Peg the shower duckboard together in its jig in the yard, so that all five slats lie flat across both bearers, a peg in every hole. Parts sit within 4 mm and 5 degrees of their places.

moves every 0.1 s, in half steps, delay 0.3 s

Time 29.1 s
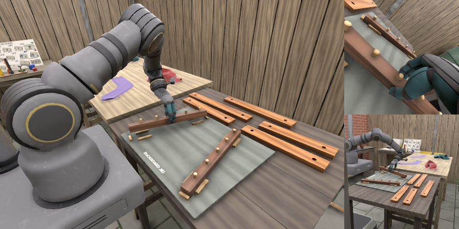C530 R494593398504598479536479409025t513520604i517558605m503559605e482512363

R506512504503500497500
R505510502502500495500
R503508501503500492500
R499506503504500494500
R499504507506500499500
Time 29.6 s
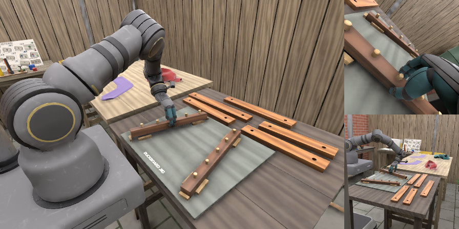C530 R494597398506598479536479409025t513520604i517558605m503559605e482515365

R497504503515500504500
R501504497521500508500
R502506490529500511500
R501506488529500511500
R502504490522500510500
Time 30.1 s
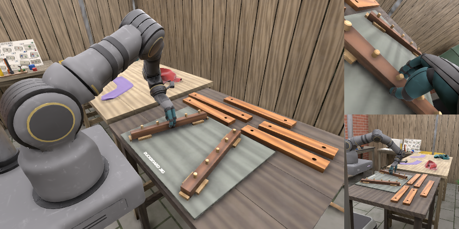C530 R494598399508598484535483408025t512521604i517559605m503559605e482515365

hold
hold
hold
hold
hold
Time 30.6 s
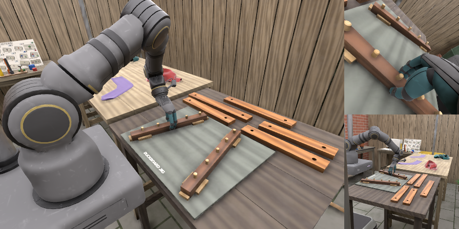C530 R494599398502600500536499407025t512521604i517558605m503559605e486509358

hold
hold
R502502499
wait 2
Rt501508498i500494499m500497499
R499500498t500503500i500498500m500499500
R499498498t500499500i500501500m500501500
Rt500499500i500502500m500502500
R500496500t500499500i500502500m500502500
R500494500t500498500i500503500m500503500
R502486499t500494500i500505500m500506500
R502474499t500490500i500510500m500510500
R506448504i500508500m500507500
R513426510500496500500
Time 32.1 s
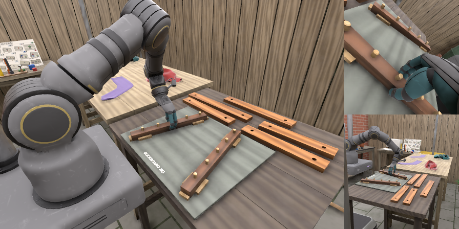C530 R494599398502600500536499407030t512518605i517561605m503561605e486508357

R522432516500484500500
R529454522500468500500m500501500
R537478530500458500500
R544492535500452500500
R549498537500450500500
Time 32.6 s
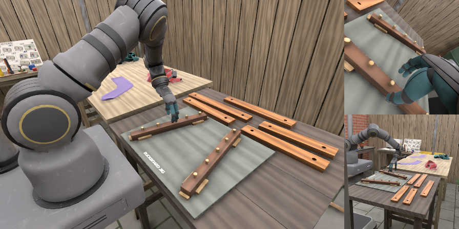C530 R496589399502600500538499407049t512508605i517570605m503570605e484503355

R550500539500450500500
R550502539500450500500
R550502539500450500500
R552502539500450500500
R553502540500450500500
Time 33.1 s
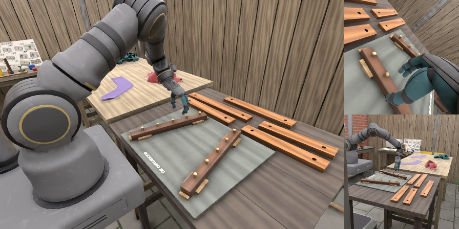C530 R505586406501600500565499424050t512508605i517570605m503571605e484503355

R553502540500450500500
R553502540502450499500
R552502539502452499500
R552502539502452499500
R550500539500450500500
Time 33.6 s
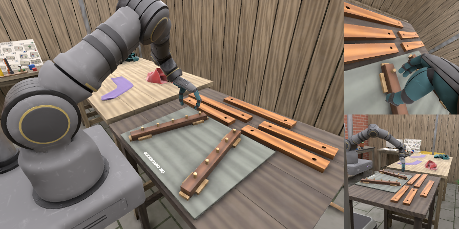C530 R515587414501600500587499451050t512508605i517570605m503571605e485505355

R551500541500450500500
R553502540500450500500
R552502539500450500500
R552502539502450499500
R550502539503450501500
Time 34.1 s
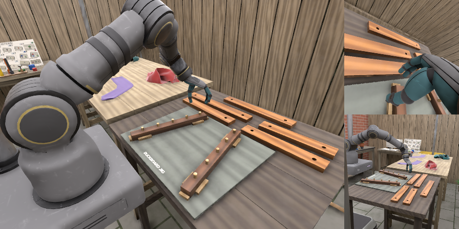C530 R526587422501600500599499484050t512508605i517570605m503571605e488507354

R550502539503452501500
R551502541500450500500
R553500540500450500500
R553502540500450500500
R552502539501450502500
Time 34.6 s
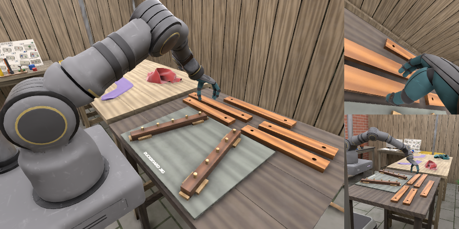C530 R536587430500600500598500519050t512508605i517570605m503571605e491512352

R549502537503454501500
R535502526502466499500
hold
hold
R503498501
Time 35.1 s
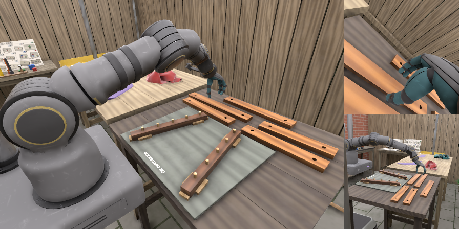C530 R546588438499600499586501551050t512508605i517570605m503571605e495521353

hold
hold
R500500500
R500516500
R498546501
R498566501
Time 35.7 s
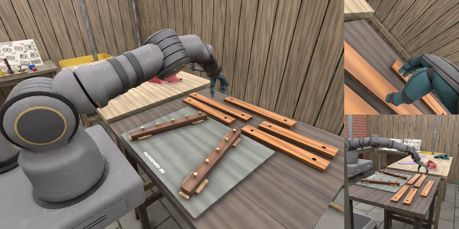C530 R549588440500600500581500558050t512508605i517570605m503571605e495524354

R498566501
R500554500
R500544500
R500534500
R500520500
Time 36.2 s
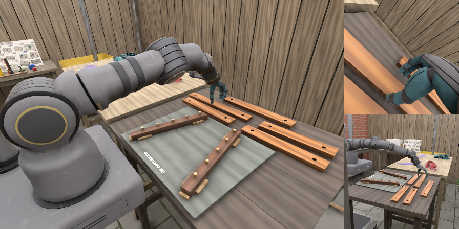C530 R549597441500600500581500558050t512508605i517570605m503571605e495529355

R499510498
hold
hold
hold
hold
